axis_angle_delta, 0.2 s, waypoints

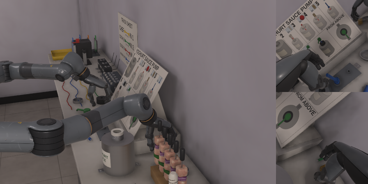R 756 -51 903, 0 -3 -100, 90 44 -1, 47, tips 17 15 124, 26 78 125, 6 79 124, -15 79 121. L 588 299 954, 1 0 -100, -100 0 -1, 39, tips 17 -19 124, 26 -74 125, 6 -74 125, -15 -74 121. Camera 418 -1247 1600, 20 91 -36, 97 -23 -3

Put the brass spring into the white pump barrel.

right position: 2.3 -1.3 -0.5; rotation: -0.31 -0.06 -0.95 7.9; thumb: 0.0 0.0 0.0; index: 0.0 0.0 0.0; middle: 0.0 0.0 0.0; ring: 0.0 0.0 0.0
left position: 0.0 0.0 -0.1; thumb: 0.0 0.0 0.0; index: 0.0 0.0 0.0; middle: 0.0 0.0 0.0; ring: 0.0 0.0 0.0
